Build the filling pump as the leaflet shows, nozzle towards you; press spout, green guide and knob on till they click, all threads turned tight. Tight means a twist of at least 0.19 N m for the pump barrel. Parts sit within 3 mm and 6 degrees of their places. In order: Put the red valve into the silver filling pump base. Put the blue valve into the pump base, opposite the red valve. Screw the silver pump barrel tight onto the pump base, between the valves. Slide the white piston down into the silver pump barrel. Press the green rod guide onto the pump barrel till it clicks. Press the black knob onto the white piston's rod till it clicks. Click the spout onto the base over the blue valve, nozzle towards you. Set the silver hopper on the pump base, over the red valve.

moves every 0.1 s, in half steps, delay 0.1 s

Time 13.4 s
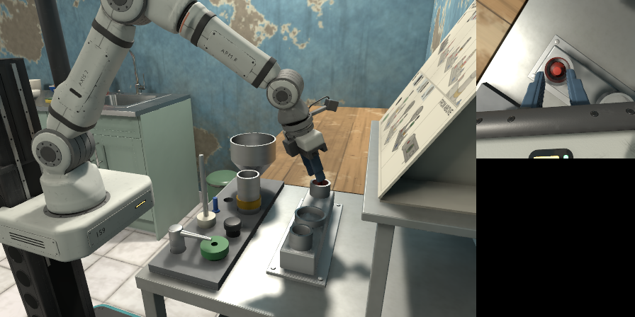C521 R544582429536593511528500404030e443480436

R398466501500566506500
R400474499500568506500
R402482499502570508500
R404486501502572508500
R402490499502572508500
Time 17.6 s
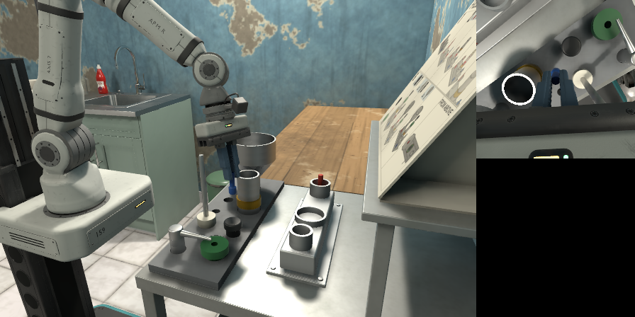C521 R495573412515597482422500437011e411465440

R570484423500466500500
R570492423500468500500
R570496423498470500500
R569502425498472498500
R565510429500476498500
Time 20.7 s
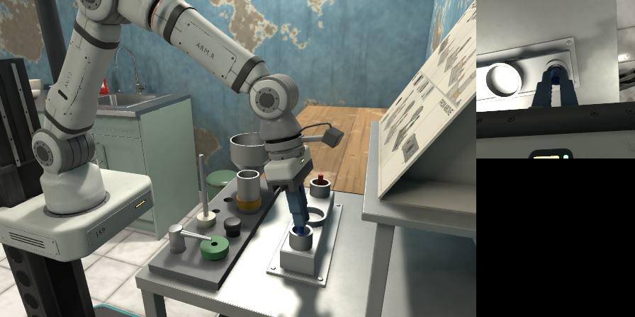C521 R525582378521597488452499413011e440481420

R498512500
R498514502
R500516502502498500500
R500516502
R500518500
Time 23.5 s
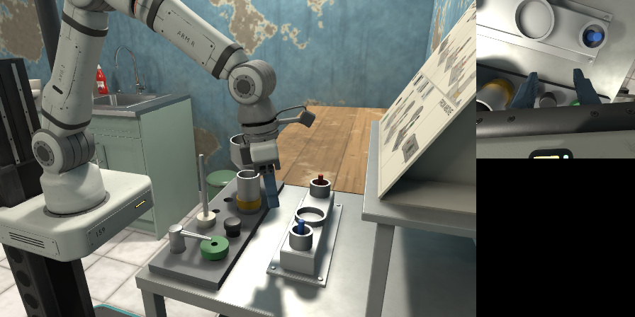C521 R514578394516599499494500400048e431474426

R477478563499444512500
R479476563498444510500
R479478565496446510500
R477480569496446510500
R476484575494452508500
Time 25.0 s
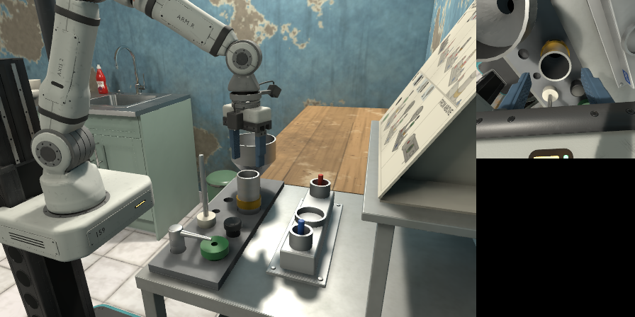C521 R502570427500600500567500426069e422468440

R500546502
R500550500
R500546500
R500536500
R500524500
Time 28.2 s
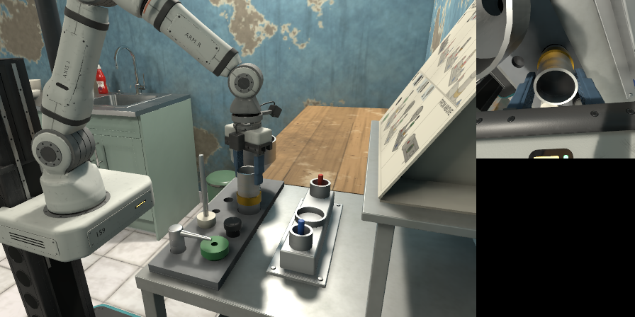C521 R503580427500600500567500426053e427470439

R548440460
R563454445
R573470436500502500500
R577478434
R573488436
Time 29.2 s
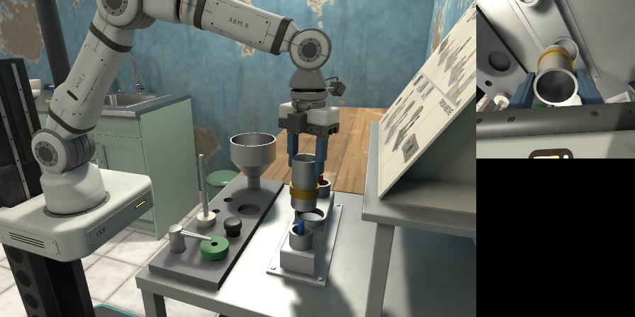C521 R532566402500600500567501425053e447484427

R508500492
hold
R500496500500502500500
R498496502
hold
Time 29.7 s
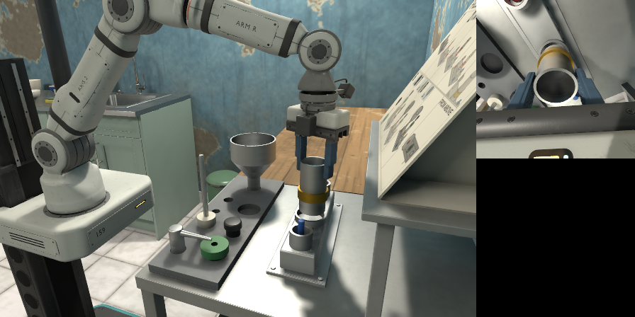C521 R535566400500600500566500425053e449486426

hold
hold
R498500500
R496504502
R496506504
R498506504
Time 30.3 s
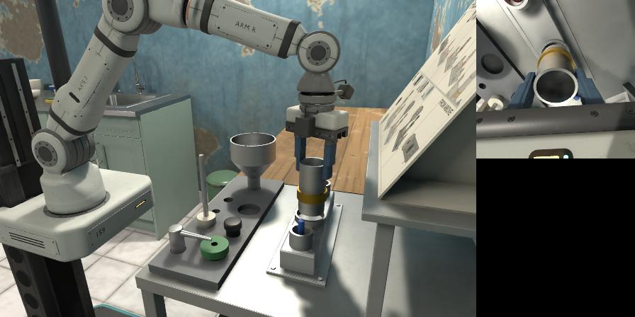C521 R535567400500600500566500425053e449486426

R498508502
R498508500
R500508500
R500506500
R500508500
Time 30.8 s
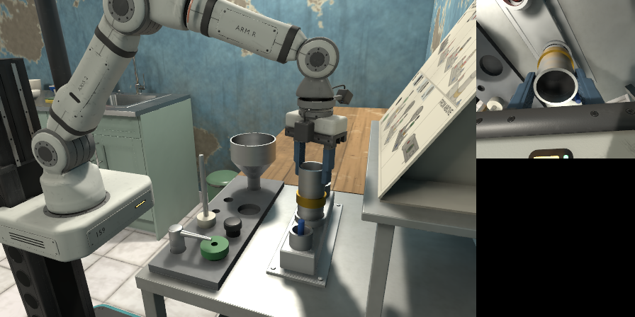C521 R535570400500600500566500425053e450486426

R498508500
R498506500
hold
hold
R500502500500542500500
R500502500500586500500
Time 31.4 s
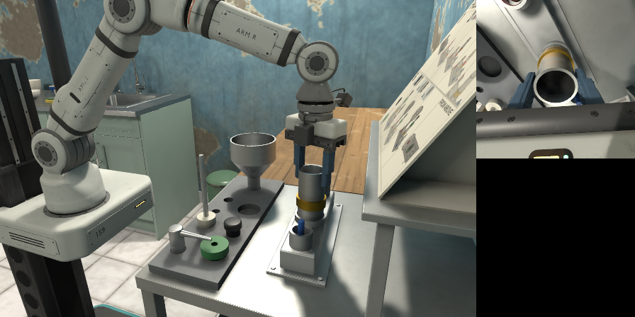C521 R535571400500600500564500423053e450486426

R498502500500608500500
R498502500500610500500
R498502502500610500500
R498502502500610500500
R498502502500612500500
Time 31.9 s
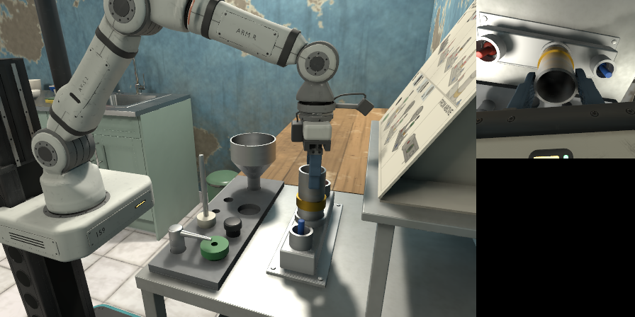C521 R535571400500600500475500403053e450486426

R498502502500612500500
R498502504500610500500
R498502504500610500500
R500502504500610500500
R500502504500610500500
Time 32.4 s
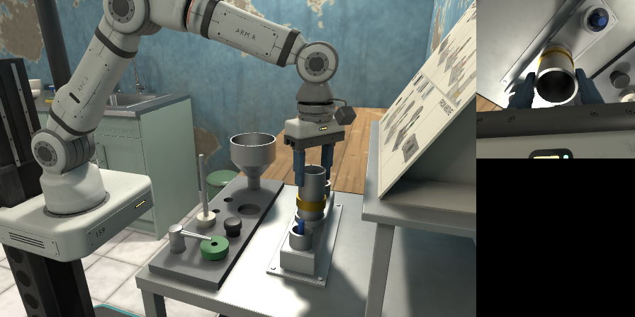C521 R534571400500600500405500468053e450486426

R500502506500610500500
R500502506500610500500
R502502506500610500500
R502502506500610500500
R502502504500610500500
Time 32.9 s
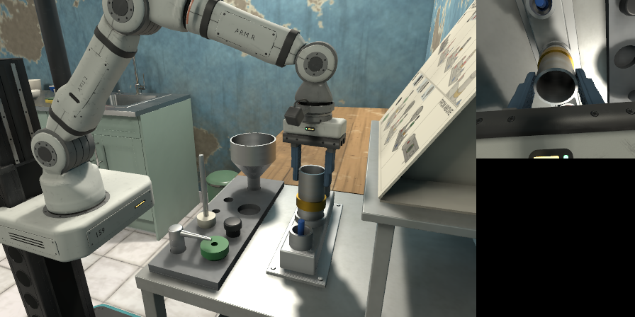C521 R534571400500600500421500561053e450486426

R504502504500610500500
R504502504500610500500
R504502504500604500500
R504502504500568500500
hold
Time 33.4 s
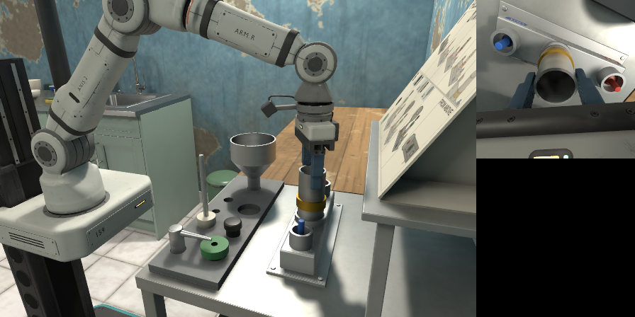C521 R534571400500600500502500600053e450486426

R504502502
hold
R502498500
hold
hold
hold
R500498500
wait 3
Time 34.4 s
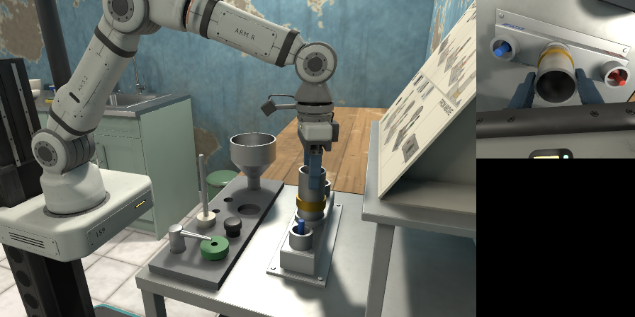C521 R534571400500600500507500600053e449486426

R500498500500500500512
R500500500
hold
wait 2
R500502500500472500500
R502504502500426500500
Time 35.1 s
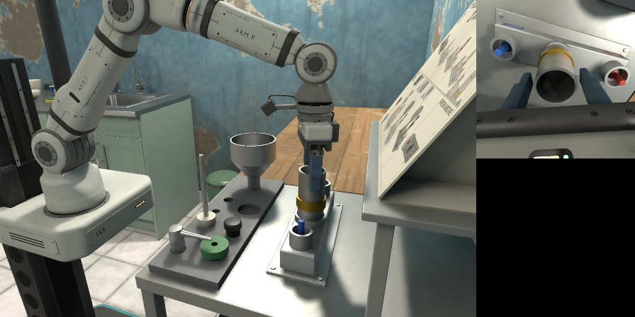C521 R534571400500600500507500600065e449486426

R502504502500394500500
R502500500500386500500
R500498500500384500500
R498498500500384500500
R498500500500384502500
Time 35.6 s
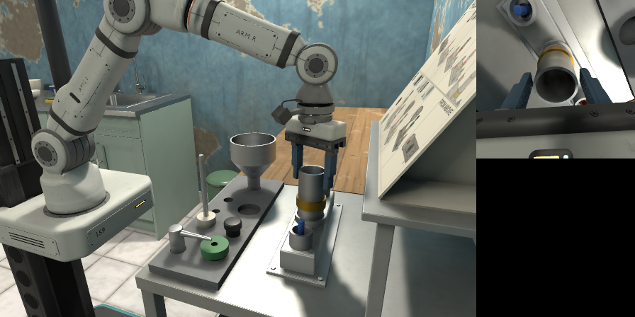C521 R534572400500600500429500571065e450486426

R498500498500384502500
R500500500500384500500
R500500500502386500500
R500498500500384500500
R500500500500384500500
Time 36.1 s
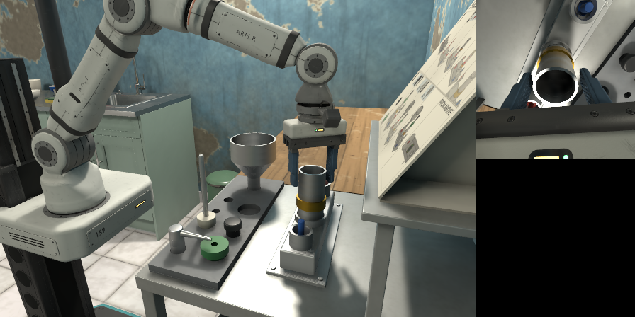C521 R534572400500600500403500475065e450486426

R500500500500384500500
R498500500500384500500
R500500500500384500500
R500498500500384500500
R500498500500384500500
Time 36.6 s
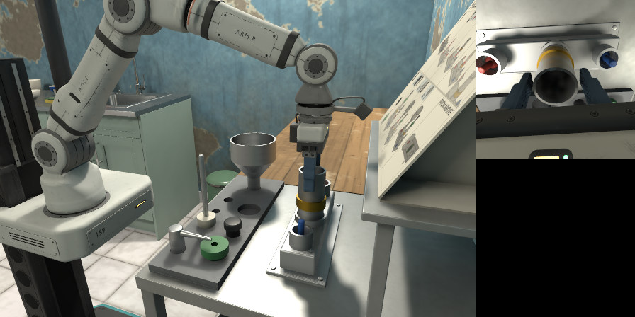C521 R534572400500600500473500404065e450486426

R500500500500386500500
R498500500500386500500
R498500500500384500500
R500498500500384500500
R500500500500384500500
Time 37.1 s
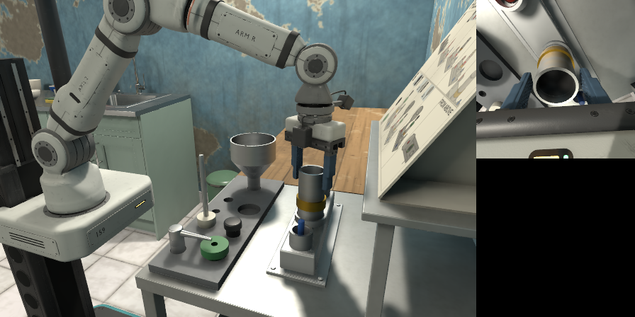C521 R534572400500600500569500428065e450486426

R500500500500384500500
R500500500500384500500
R500498500500384500500
R500500500500384500500
R500500500500384500500
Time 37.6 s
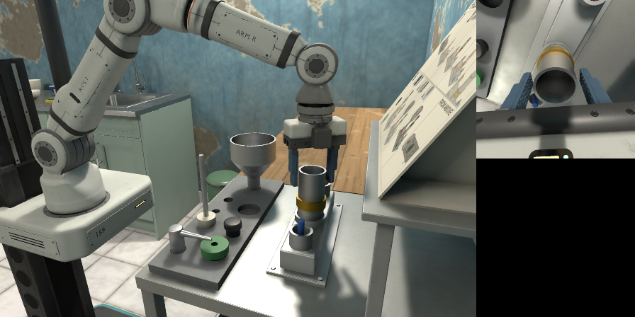C521 R534572400500600500597500523065e450486426

R500500500500386500500
R500498500500414500500
R500498500500458498500
hold
R498500500500500500483
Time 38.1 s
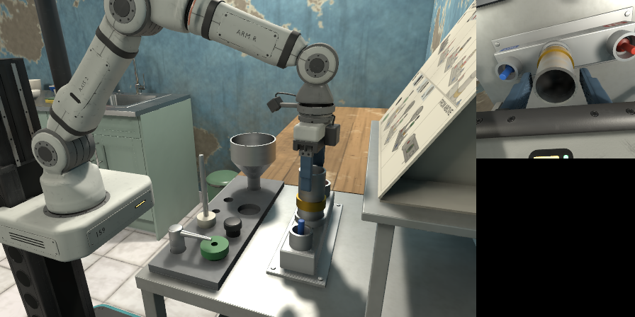C521 R534572400500600500550500586065e450486426

hold
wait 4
R500498500500500500492
hold
hold
R500500500500546500500
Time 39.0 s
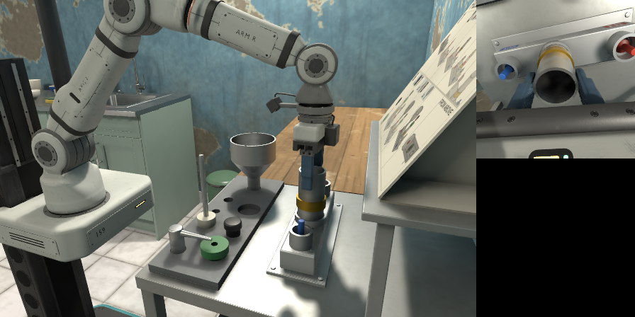C521 R534572400500600500550500586054e450486426

R500500500500592500500
R500500500500614500500
R500500500500614500500
R500500500500616500500
R500500500500616500500
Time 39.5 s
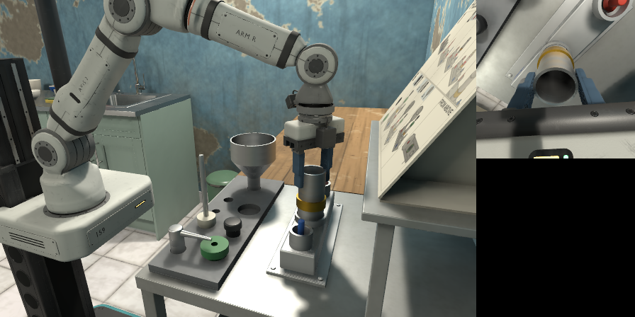C521 R534572400500600500595500531054e450486426

R500500500500616500500
R500500500500616500500
R500500500500616500500
R500500500500616500500
R500500500500616500500
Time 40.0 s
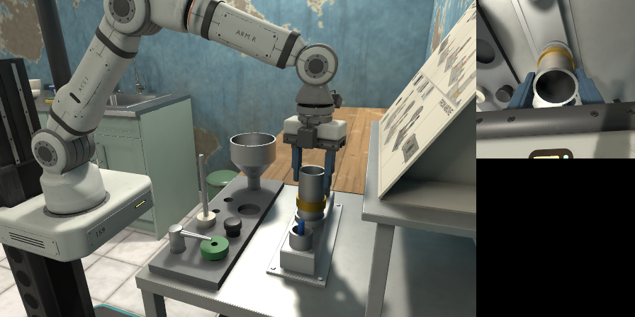C521 R534572400500600500575500434054e450486426

R500500500500616500500
R500500500500616500500
R500500500500616500500
R500500500500616500500
R500500500500616500500
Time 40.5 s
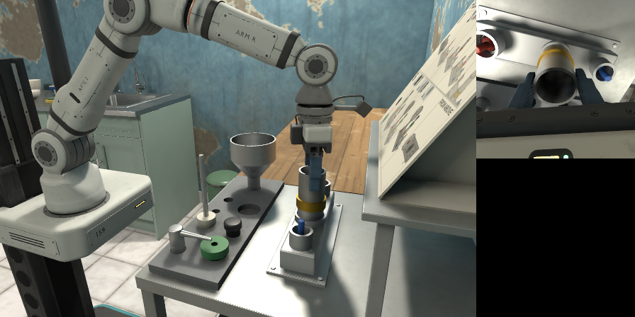C521 R534572400500600500481500402054e450486426

R500500500500616500500
R500500500500616500500
R500500500500616500500
R500500500500614500500
R500500500500614500500
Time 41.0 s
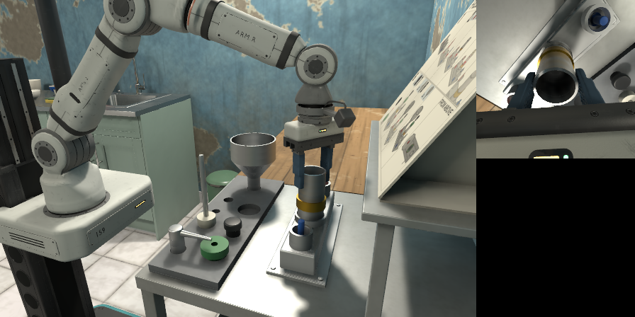C521 R534572400500600500406500467054e450486426

R500500500500616500500
R500500500500616500500
R500500500500616500500
R500500500500616500500
R500500500500616500500
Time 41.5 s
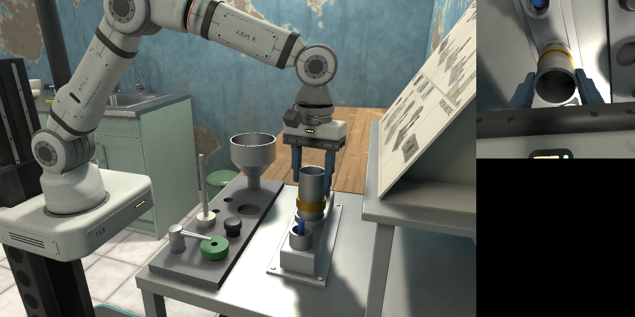C521 R534572400500600500424500564054e450486426

R500500500500616500500
R500500500500608500500
R500500500500570500500
R500500500500528500500
hold
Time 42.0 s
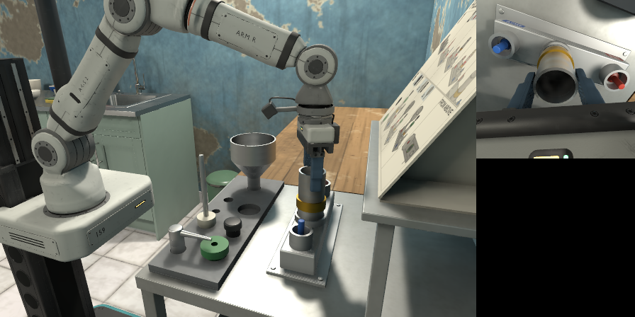C521 R534572400500600500505500600054e450486426

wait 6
R500500500500500500511
hold
hold
hold
R500500500500474500500
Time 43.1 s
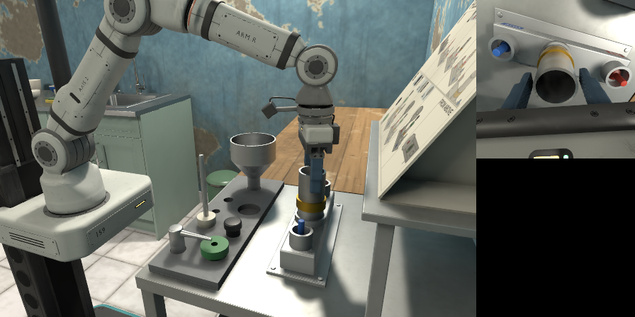C521 R534572400500600500507500600065e450486426

R500500500500430500500
R500500500500398500500
R498500500500386500500
R498500500500384500500
R500498500500384500500
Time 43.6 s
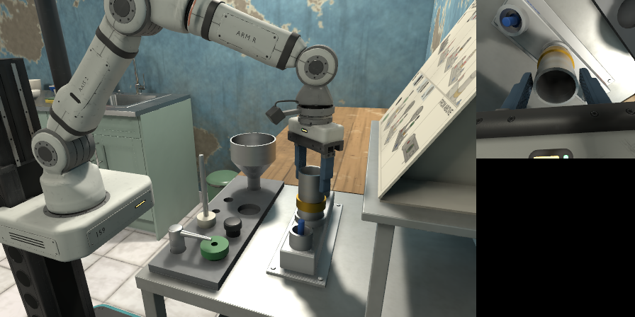C521 R534573400500600500447500585065e450486426

R500498500500384500500
R500500500500384500500
R500500500500384502500
R500500500500386502500
R500500500500386500500
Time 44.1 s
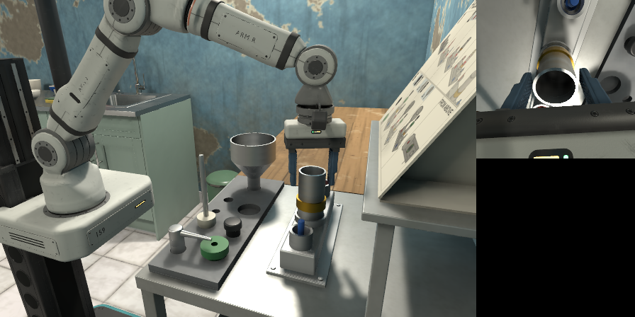C521 R534573400500600500400500497065e450486426

R498500500500384500500
R498498500500384500500
R500500500500384500500
R500500500500384500500
R500500500500384502500
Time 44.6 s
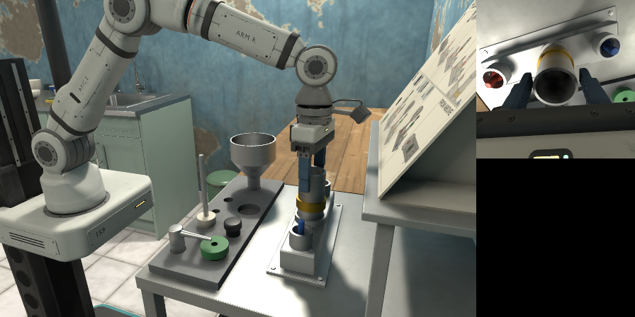C521 R534573400500600500452500412065e450486426

R500498500500384502500
R500500500500384500500
R500500500500384500500
R498498500500384500500
R500498500500384500500
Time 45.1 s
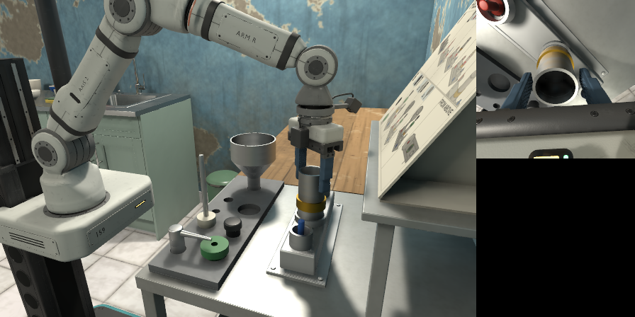C521 R534573400500600500551500414065e450487426

R500500500500384500500
R500500500500384500500
R500500500500384500500
R498498500500386500500
R498500500500386500500
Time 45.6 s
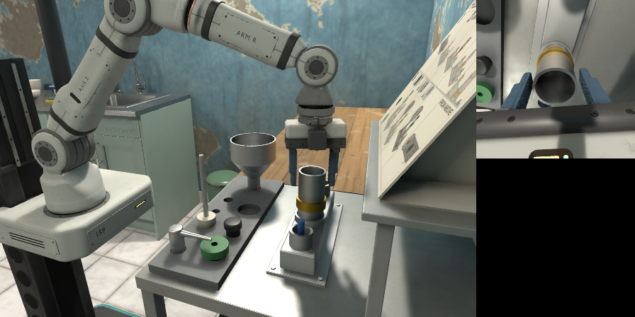C521 R534573400500600500600500491065e450486426

R500500500500384500500
R500500500500384500500
R500498500500408500500
R500498500500452500500
hold
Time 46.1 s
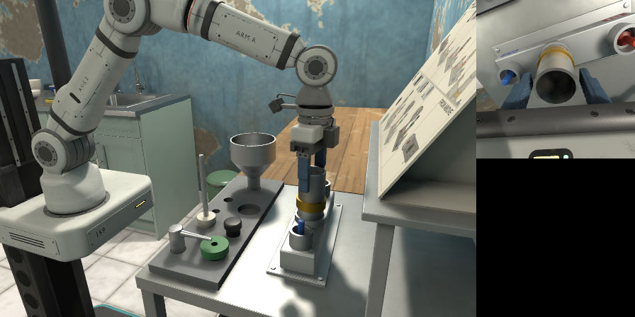C521 R534573400500600500555500584065e450486426

hold
R500500500500502500484
hold
hold
hold
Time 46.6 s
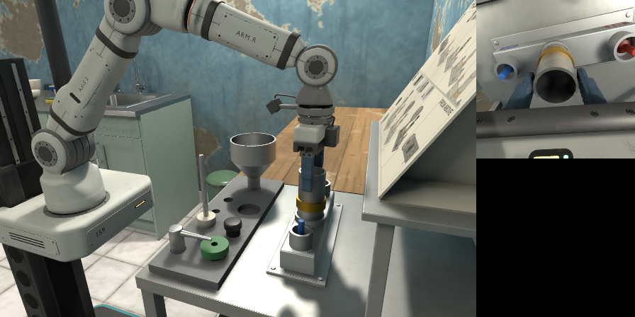C521 R534573400500600500550500587054e450486426

R498500500
R498500500500500500493
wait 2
R498500500500546500500
R498500500500592500500
R498500500500614500500
R498500500500616500500
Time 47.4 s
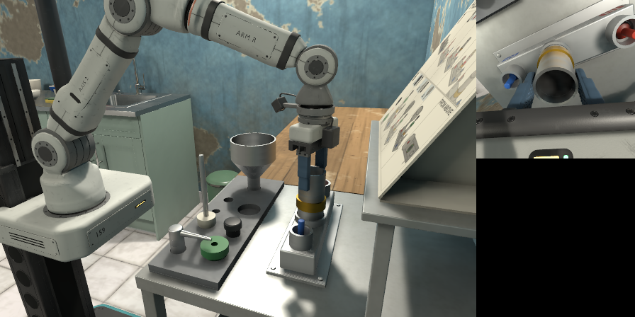C521 R534573400500600500567500574054e450486426

R500500502500616500500
R500500502500616500500
R500500502500616500500
R500500502500616500500
R500500502500616500500
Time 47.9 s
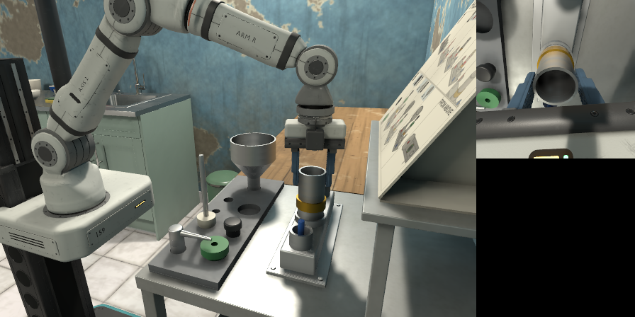C521 R534573400500600500598500480054e450487426

R500500500500616500500
R500500500500616500500
R500500500500616500500
R500500500500616500500
R500500500500616500500
